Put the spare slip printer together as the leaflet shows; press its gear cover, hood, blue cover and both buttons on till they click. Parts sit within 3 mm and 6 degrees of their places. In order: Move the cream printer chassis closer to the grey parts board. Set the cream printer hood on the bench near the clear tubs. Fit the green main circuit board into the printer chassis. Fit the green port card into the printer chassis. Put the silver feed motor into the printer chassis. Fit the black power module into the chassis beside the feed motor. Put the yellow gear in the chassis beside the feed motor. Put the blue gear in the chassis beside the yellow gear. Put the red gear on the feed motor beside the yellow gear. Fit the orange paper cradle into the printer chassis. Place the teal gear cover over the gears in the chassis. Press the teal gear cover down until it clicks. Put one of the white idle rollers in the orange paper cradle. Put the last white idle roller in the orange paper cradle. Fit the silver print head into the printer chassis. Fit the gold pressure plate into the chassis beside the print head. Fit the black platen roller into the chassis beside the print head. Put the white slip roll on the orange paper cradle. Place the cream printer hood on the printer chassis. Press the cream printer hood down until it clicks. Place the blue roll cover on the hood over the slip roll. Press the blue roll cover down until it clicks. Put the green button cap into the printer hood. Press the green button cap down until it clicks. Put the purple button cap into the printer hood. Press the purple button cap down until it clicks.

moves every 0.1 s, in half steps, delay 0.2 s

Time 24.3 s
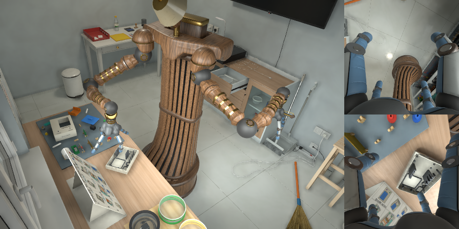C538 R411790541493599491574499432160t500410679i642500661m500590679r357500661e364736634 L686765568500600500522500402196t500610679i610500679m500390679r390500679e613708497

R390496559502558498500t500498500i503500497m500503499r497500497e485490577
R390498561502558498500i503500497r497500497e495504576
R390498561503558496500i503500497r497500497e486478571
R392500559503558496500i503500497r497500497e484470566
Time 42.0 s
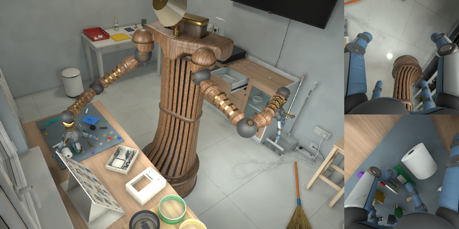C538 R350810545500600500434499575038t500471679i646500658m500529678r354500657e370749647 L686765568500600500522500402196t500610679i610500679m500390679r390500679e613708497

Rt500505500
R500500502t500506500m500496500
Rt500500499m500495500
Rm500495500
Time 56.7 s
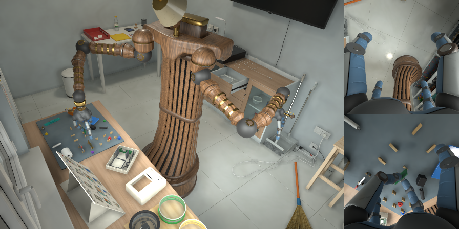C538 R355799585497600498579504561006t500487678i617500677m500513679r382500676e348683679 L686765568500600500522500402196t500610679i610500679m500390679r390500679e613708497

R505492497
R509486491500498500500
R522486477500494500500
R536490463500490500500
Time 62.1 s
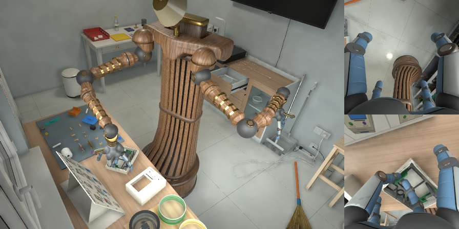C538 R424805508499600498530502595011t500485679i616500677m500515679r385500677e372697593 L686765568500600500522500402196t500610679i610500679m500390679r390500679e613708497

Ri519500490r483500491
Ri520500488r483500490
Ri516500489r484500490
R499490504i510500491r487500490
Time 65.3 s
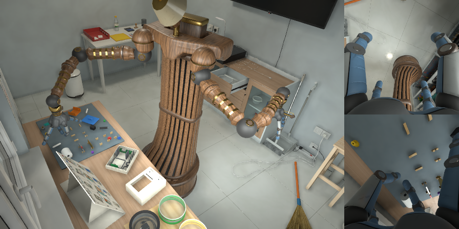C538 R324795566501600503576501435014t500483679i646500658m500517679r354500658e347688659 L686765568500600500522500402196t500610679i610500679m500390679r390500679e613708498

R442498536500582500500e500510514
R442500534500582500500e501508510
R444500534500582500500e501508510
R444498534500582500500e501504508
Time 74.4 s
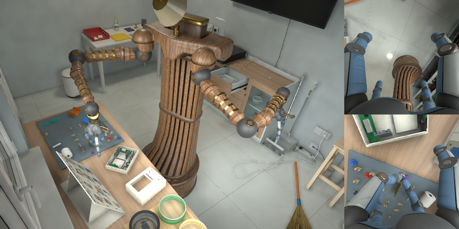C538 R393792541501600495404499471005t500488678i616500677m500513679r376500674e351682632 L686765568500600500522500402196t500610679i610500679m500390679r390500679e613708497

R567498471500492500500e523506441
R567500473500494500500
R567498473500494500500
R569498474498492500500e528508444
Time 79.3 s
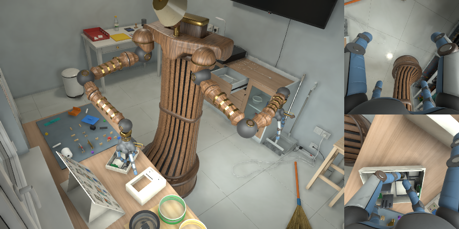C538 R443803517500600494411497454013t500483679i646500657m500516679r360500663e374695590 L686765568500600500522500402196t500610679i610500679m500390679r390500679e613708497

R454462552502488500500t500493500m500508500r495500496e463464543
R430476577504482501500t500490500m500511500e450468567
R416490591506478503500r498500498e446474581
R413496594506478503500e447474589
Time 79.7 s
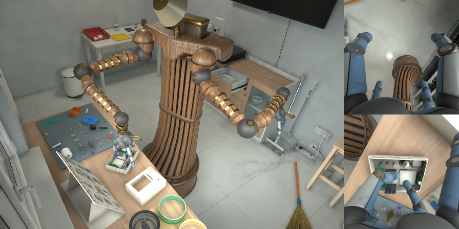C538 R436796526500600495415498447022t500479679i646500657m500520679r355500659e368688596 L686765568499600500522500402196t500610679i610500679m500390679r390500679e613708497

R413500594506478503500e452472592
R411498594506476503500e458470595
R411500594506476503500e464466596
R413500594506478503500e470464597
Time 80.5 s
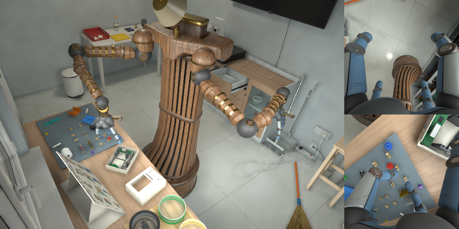C538 R397795568497600501439499421035t500473679i646500657m500527679r354500658e349673640 L686765568499600500522500402196t500610679i610500679m500390679r390500679e613708497

R413500594503478505500e501460591
R414502592503478505500e506464586
R421508585503480505500
R435518573504482503500
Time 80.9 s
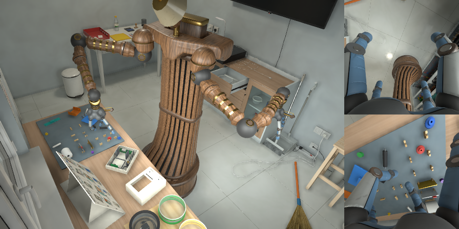C538 R377795589494600502454499411035t500473679i646500657m500527679r354500658e348664662 L686765568499600500522500402196t500610679i610500679m500390679r390500679e613708497

R459526547504488503500
R481530519
R495520505
hold
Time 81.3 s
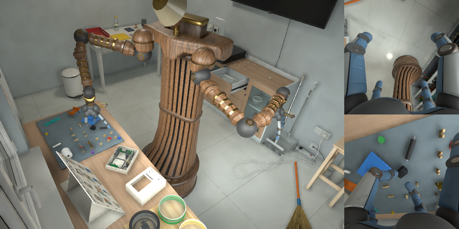C538 R365800602492600503465500406035t500473679i646500657m500527679r354500658e349662676 L686765569500600500522500402196t500610679i610500679m500390679r390500679e613708497

hold
hold
R500500502
hold
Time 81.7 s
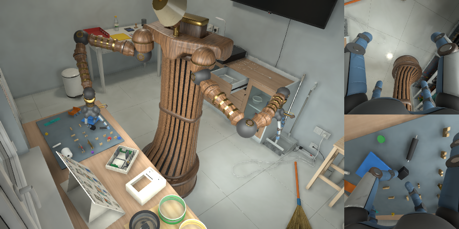C538 R365801602492600504465501406035t500473679i646500657m500527679r354500658e349664676 L686765568500600500522500402196t500610679i610500679m500390679r390500679e613708497

hold
R500502500
hold
hold
hold
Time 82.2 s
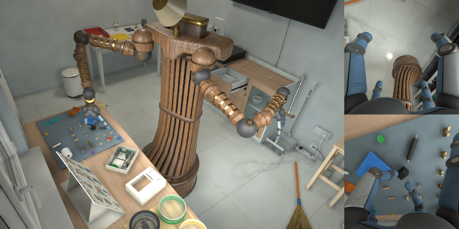C538 R365801602492600504465501406035t500473679i646500657m500527679r354500658e349664676 L686765568500600500522500402196t500610679i610500679m500390679r390500679e613708497

R499512504e499508494
R500526502e495516491
R502526502
R500518502
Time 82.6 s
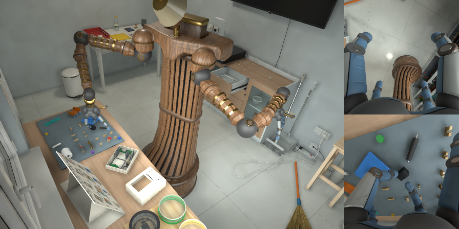C538 R365804602492600504465501406035t500473679i646500657m500527679r354500658e349665675 L686765568499600500522500402196t500610679i610500679m500390679r390500679e613709497

hold
hold
Rt500504500m500497500
R500500502t500506500m500495500
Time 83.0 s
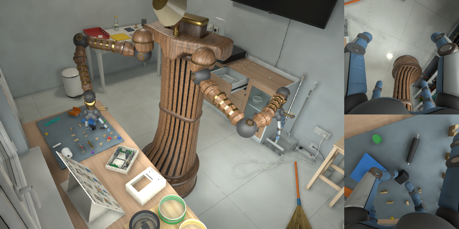C538 R365807602492600504465501406035t500473679i646500657m500527679r354500658e348668674 L686765568500600500522500402196t500610679i610500679m500390679r390500679e613708497

Rt500506500m500495500
Rt500506500m500494500
Rt500506500m500494500
Rt500502498m500497498
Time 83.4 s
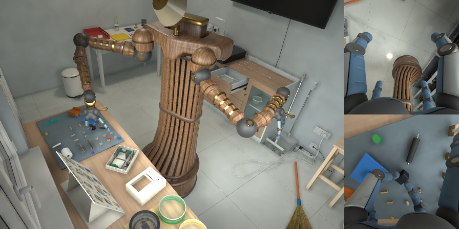C538 R365807602492600504465501406025t500479679i646500657m500523679r354500658e348668674 L686765568500600500522500402196t500610679i610500679m500390679r390500679e613708497

Rt500504496i497500502m500493495r503500503
Rt500507495i493500506m500488493r508500506
Ri492500506m500489494
Ri492500506m500490495r508500506
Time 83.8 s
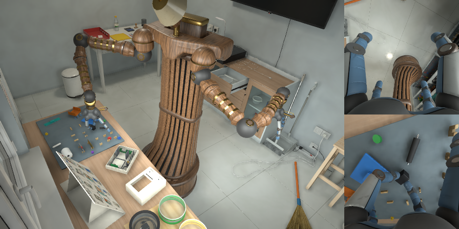C538 R365807602492600504465501406022t500480679i644500659m500521679r356500659e348668674 L686765568500600500522500402196t500610679i610500679m500390679r390500679e613708497

Ri492500506r508500506
R502494502i492500505r508500505
R500488502i492500505r508500505
R500482502i492500505r508500505
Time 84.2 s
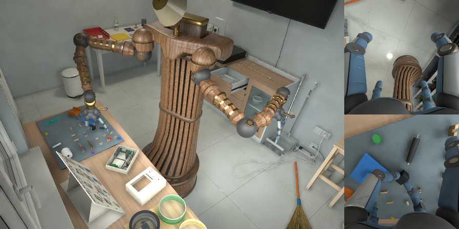C538 R365807602492600504465501406021t500480678i634500667m500521678r366500667e348668674 L686765568500600500522500402196t500610679i610500679m500390679r390500679e613708497

R500478502i492500505r508500505
R500480502i492500505r508500505
R500484502i491500504r509500504
hold
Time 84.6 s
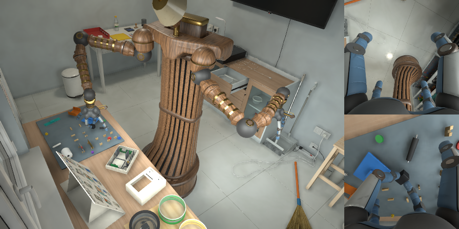C538 R365803602492600504465500406021t500480678i625500673m500521678r376500673e349666675 L686765568500600500522500402196t500610679i610500679m500390679r390500679e613708497

Ri495500502r505500502
hold
hold
hold
R502498502
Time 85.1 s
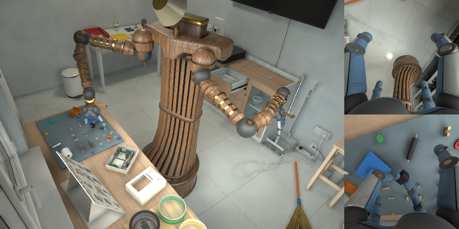C538 R365802602492600504465501406021t500480678i616500677m500521678r385500677e349664676 L686765568500600500522500402196t500610679i610500679m500390679r390500679e613708497

hold
R501498504
hold
R500498502
hold
R500498502
R502490500498502500500
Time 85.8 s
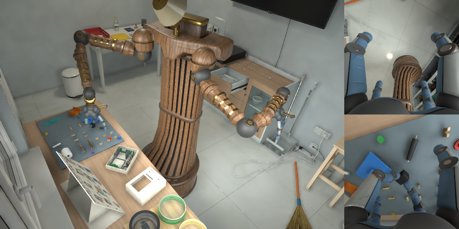C538 R365801602492600504465501406021t500480678i616500677m500521678r385500677e349664676 L686765568500600500522500402196t500610679i610500679m500390679r390500679e613708497

R504478499e505482495
R512470486500508500500
R522466471502514500500
R537470455504520499500
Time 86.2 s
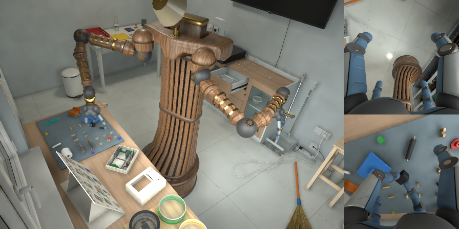C538 R366798601492600503463500407021t500480678i616500677m500521678r385500677e349662676 L686765568500600500522500402196t500610679i610500679m500390679r390500679e613708497

R547476440502528498500e496506431
R552482433502530498500e495512424
R554488433502532498500e497520421
R554492433503532496500e502524419
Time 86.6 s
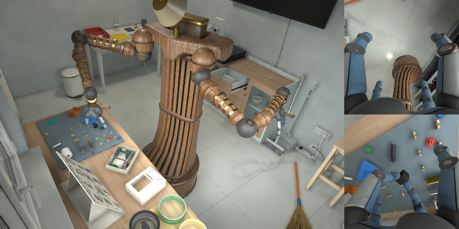C538 R375792589493600507447502415021t500480678i616500677m500521678r385500677e349661666 L686765568500600500522500402196t500610679i610500679m500390679r390500679e613709497

R556494433503530496500e503526422
R555496431500530498500e508526420
R555498431500532498500e509526425
R554500433501532496500e513530427
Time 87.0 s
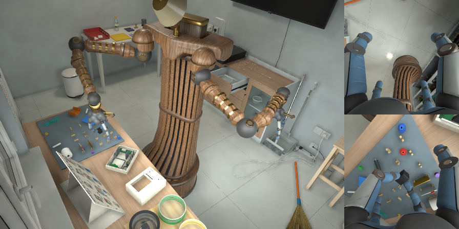C538 R389791572497599511426505433021t500480678i616500677m500521678r385500677e349666643 L686765568500600500522500402196t500610679i610500679m500390679r390500679e613708497

R552500433501532496500e514526431
R554498433501532496500e518526430
R554498433501530496500e523524429
R554500433501530496500e521526436
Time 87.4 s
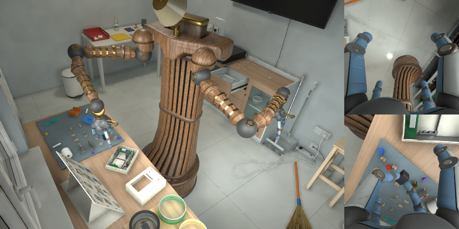C538 R399791558502599512413508452021t500480678i616500677m500521678r385500677e351671631 L686765568500600500522500402196t500610679i610500679m500390679r390500679e613708497

R554498433499532496500e525524437
R552498433498532498500
R554498433498532498500
R554498433499532496500e531520442
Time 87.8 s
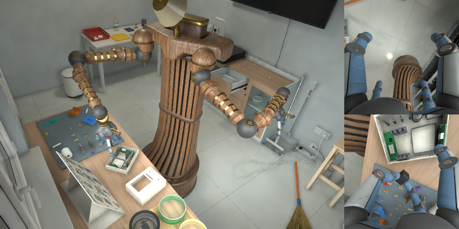C538 R412791542508599512404511475021t500480678i616500677m500521678r385500677e356676616 L686765568500600500522500402196t500610679i610500679m500390679r390500679e613709497

R552500435499530496500
R554502433499530496500
R554506433499532496500e538522445
R552510437497532495500
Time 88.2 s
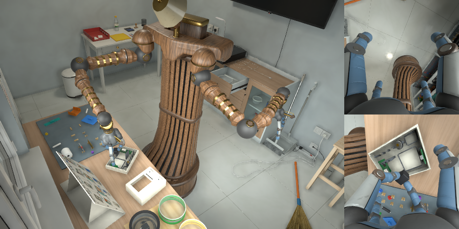C538 R426791524514599509401513502021t500480678i616500677m500521678r385500677e365682600 L686765568500600500522500402196t500610679i610500679m500390679r390500679e613709497

R549516440496530497500
R541526451498524498500
R532528462496518497500e532528464
R517532480496510499500e519522481
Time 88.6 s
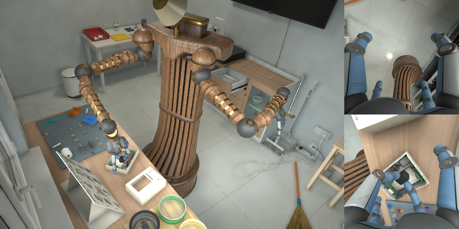C538 R436794511517598506404515523021t500480678i616500677m500521678r385500677e371686591 L686765568500600500522500402196t500610679i610500679m500390679r390500679e613708498

R505534495e512522490
R500528502498500500500
R500520502
R500510502
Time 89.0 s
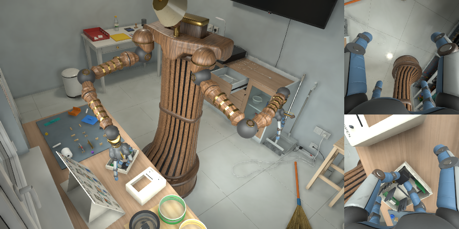C538 R439802507518598504406516529021t500480678i616500677m500521678r385500677e376691587 L686765568500600500522500402196t500610679i610500679m500390679r390500679e613708497

hold
hold
hold
hold
hold
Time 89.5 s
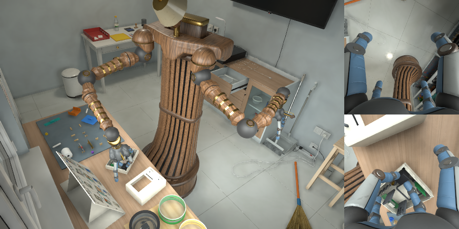C538 R439804507518598504406516529021t500480678i616500677m500521678r385500677e376694586 L686765568500600500522500402196t500610679i610500679m500390679r390500679e613708497

R497496504
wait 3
R500500502
R502502502500502502500
R501502504
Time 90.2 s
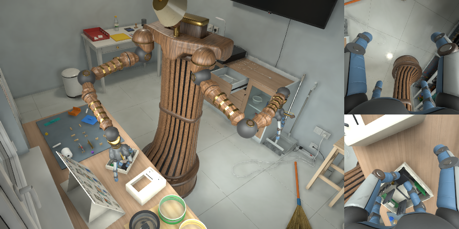C538 R439804507518598504406516529021t500480678i616500677m500521678r385500677e376693587 L686765568500600500522500402196t500610679i610500679m500390679r390500679e613708497

R499502504
R498502502
R500502502
hold
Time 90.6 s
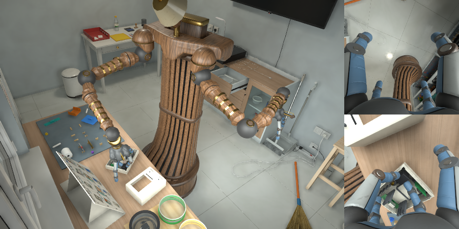C538 R439805507517598503406516530021t500480678i616500677m500521678r385500677e376694586 L686765568500600500522500402196t500610679i610500679m500390679r390500679e613708497

R500500502
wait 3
R500500502500498498500
hold
R499500504t500505498m499492497
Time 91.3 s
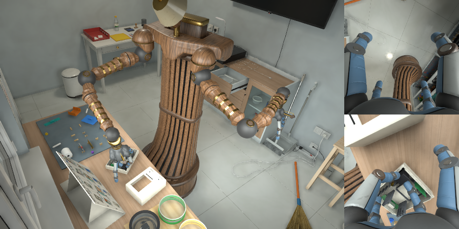C538 R439805507517598503406516530021t500480678i616500677m500521678r385500677e377694586 L686765568500600500522500402196t500610679i610500679m500390679r390500679e613708497

R499498504t500502499m500497499
Rt500499500m500501500
Rt500498500
Rt500498500m500501499
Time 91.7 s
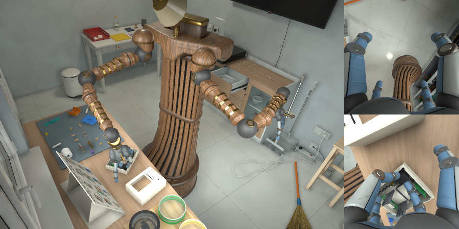C538 R439806507518598504406516529022t500480679i616500677m500522679r385500677e376695586 L686765568500600500522500402196t500610679i610500679m500390679r390500679e613708497

Rt500497500m500501499
hold
hold
R500496502t500498500
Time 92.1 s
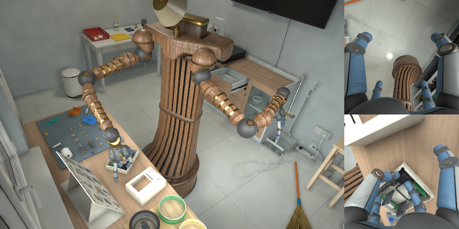C538 R439805507518598504406516529025t500478678i616500677m500523679r385500677e376695586 L686765568500600500522500402196t500610679i610500679m500390679r390500679e613708497

R500488502
R495476505i504500498r496500498
R478464513498496502500i515500492r485500492e486476512
R456458522498490502500t500501501i530500481m500498501r470500481e476468523
